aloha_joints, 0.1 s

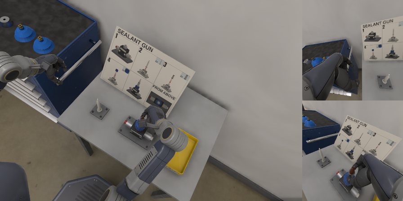R joints -41 26 44 101 17 -94 -14, 478 -36 175, -16 38 -91, 92 39 0, 9, tips 16 28 125, 15 60 126, 7 45 63, -10 42 56, -22 42 51. L joints 93 51 -78 121 48 -78 46, 436 325 237, 15 -31 -94, -91 -42 0, 28, tips 15 -17 124, 16 -77 125, 6 -43 74, -10 -40 66, -21 -39 59. Torso joints 710. Base. Camera 174 -118 959, 45 11 -88, 50 -85 15
[1.626, 0.885, -1.355, 2.112, 0.838, -1.355, 0.795, 0.29, 0.015, -0.017, 0.124, 0.016, -0.077, 0.125, 0.006, -0.043, 0.074, -0.010, -0.040, 0.066, -0.021, -0.039, 0.059, -0.717, 0.461, 0.769, 1.768, 0.290, -1.641, -0.243, 0.09, 0.016, 0.028, 0.125, 0.015, 0.060, 0.126, 0.007, 0.045, 0.063, -0.010, 0.042, 0.056, -0.022, 0.042, 0.051, 0.710, 0.000, 0.000, 0.000]

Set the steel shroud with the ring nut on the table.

[1.628, 0.885, -1.356, 2.112, 0.838, -1.354, 0.794, 0.29, 0.015, -0.017, 0.124, 0.016, -0.077, 0.125, 0.006, -0.044, 0.074, -0.010, -0.040, 0.066, -0.021, -0.039, 0.059, -0.705, 0.495, 0.754, 1.789, 0.271, -1.689, -0.230, 0.00, 0.018, 0.046, 0.120, 0.018, 0.042, 0.120, 0.007, 0.045, 0.064, -0.010, 0.042, 0.056, -0.022, 0.042, 0.051, 0.710, 0.000, 0.000, 0.000]
